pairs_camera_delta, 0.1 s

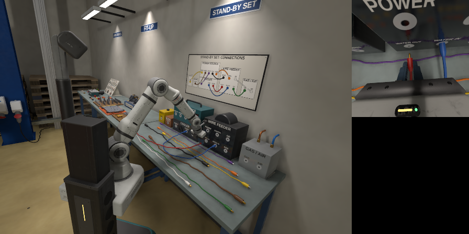R 197 194 1241, 31 77 56, 64 28 -72, 14. Base. Camera 616, 7 -95 -31

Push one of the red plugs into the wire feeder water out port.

position x=+3 y=-1 z=+1 grip=-14 | base forward=+0 left=+0 turn_left=+0.0
